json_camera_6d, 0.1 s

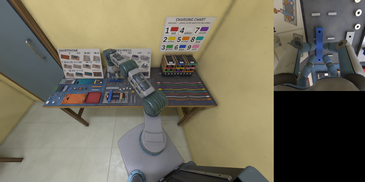R -228 -141 947, 0 62 78, -73 54 -42, 33, tips 0 -26 157, 26 0 157, 0 26 157, -26 0 157. Base. Head -27 52. Camera 717, 0 -62 -79
{"arm": {"position": [-0.228, -0.141, 0.947], "rotation": [0.685, 0.569, -0.455, -0.728, 0.539, -0.424], "gripper": 0.033, "thumb": [0.000, -0.026, 0.157], "index": [0.026, 0.000, 0.157], "middle": [0.000, 0.026, 0.157], "ring": [-0.026, 0.000, 0.157]}, "base": [0.000, 0.000, 0.000], "head": [-0.463, 0.907]}

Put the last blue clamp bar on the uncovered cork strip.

{"arm": {"position": [-0.229, -0.141, 0.947], "rotation": [0.683, 0.572, -0.454, -0.731, 0.538, -0.420], "gripper": 0.033, "thumb": [0.000, -0.026, 0.158], "index": [0.027, 0.000, 0.157], "middle": [0.000, 0.026, 0.157], "ring": [-0.026, 0.000, 0.157]}, "base": [0.000, 0.000, 0.000], "head": [-0.463, 0.907]}
